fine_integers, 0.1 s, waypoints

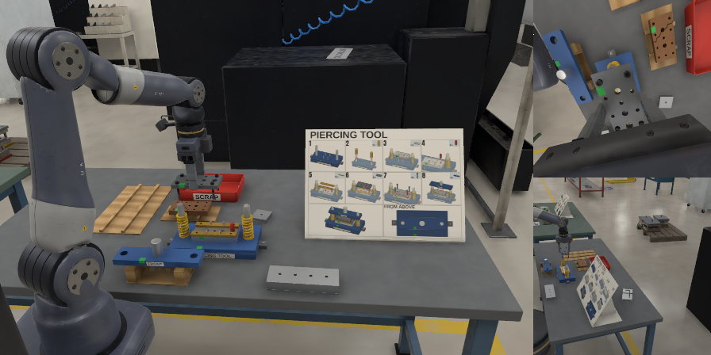R 424 -147 197, 0 0 -100, 100 2 0, 60. Base. Camera -494 -471 650, 89 14 -43, 13 -99 -4
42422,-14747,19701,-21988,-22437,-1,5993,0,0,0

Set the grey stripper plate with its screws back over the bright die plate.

41620,-17980,14081,-22078,-22365,11,4985,2,-11,0
